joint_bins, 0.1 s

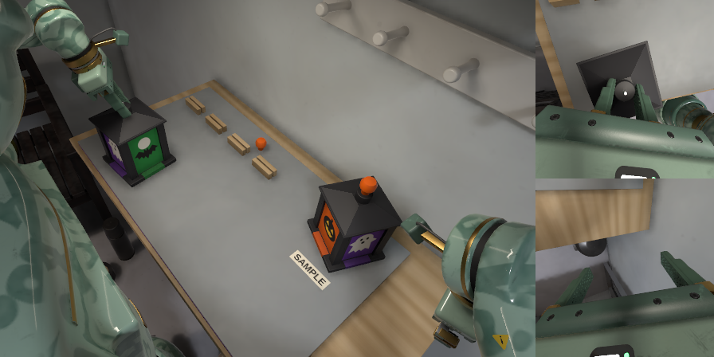R joints 94 68 -69 118 -144 113 -89, 506 -342 244, 43 -10 -90, 89 19 41, 110. L joints 119 104 -100 137 -119 96 -19, 348 390 189, 30 -14 -94, -39 -92 1, 30. Torso joints 299. Base. Camera 162 -286 695, 46 47 -76, 76 -65 6

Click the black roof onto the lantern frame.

128 128 128 128 128 128 128 255 127 128 127 128 128 127 128 140 128 128 128 128
